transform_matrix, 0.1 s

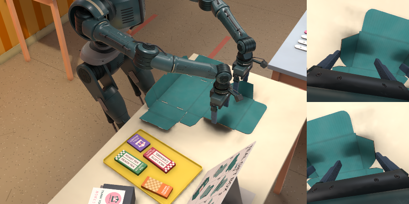R 612 -108 63, 3 3 -100, 0 -100 -3, 103. L 613 97 63, 2 -4 -100, 0 -100 4, 104. Base. Camera 1030 -1201 1179, -42 61 -68, 84 55 -3
right matrix: 1.000 -0.004 0.027 0.612 -0.005 -1.000 0.029 -0.108 0.027 -0.029 -0.999 0.063; gripper: 0.103
left matrix: 1.000 -0.003 0.020 0.613 -0.002 -0.999 -0.039 0.097 0.020 0.039 -0.999 0.063; gripper: 0.104
base: 0.000 0.000 0.000

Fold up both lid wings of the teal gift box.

right matrix: 0.999 0.006 0.043 0.611 -0.001 -0.988 0.157 -0.098 0.043 -0.157 -0.987 0.066; gripper: 0.100
left matrix: 1.000 -0.004 0.029 0.612 0.001 -0.988 -0.157 0.087 0.030 0.157 -0.987 0.067; gripper: 0.100
